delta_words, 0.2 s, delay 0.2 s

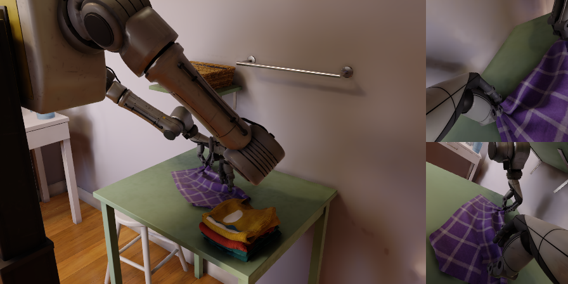R 51 605 1138, 0 100 2, -26 -2 97, 43, tips 14 21 134, 24 80 136, 7 81 136, -11 81 132. L -27 637 1368, -4 100 -1, -96 -4 -28, 0, tips 19 -51 131, 27 -62 136, 5 -58 135, -11 -53 131. Base. Camera 662, 0 36 93, 100 0 0

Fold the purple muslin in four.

R right 2 down 24 near 1 tipaway 1 ccw 13 tipleft 1 open 1t500500500i500500500m500500500r500500500 L right 0t502481490i495520492m501507496r500500500 B500500500
